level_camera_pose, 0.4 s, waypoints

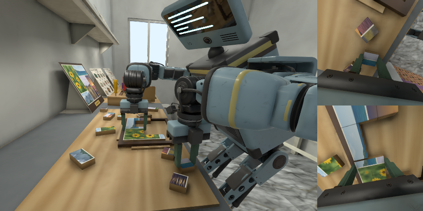R -95 253 583, 0 100 0, 99 0 14, 78. L 88 257 367, -1 100 0, 95 1 32, 38. Base. Camera 291, 1 25 97, 100 -4 0
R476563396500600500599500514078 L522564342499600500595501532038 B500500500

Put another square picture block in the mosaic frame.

R476563396500600500599500514071 L522564342500600500595501532030
